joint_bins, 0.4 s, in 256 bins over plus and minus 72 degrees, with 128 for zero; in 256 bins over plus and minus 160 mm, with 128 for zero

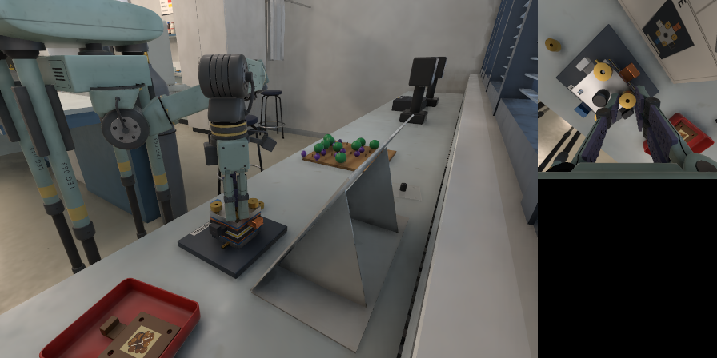R joints -58 106 77 118 70 93 -113, 634 -30 112, 1 0 -100, 77 -64 0, 24. Torso joints 562. Base. Camera 953 -372 386, -52 75 -42, 82 57 -1

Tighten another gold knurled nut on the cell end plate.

130 120 124 128 132 135 217 44 128 128 128 128
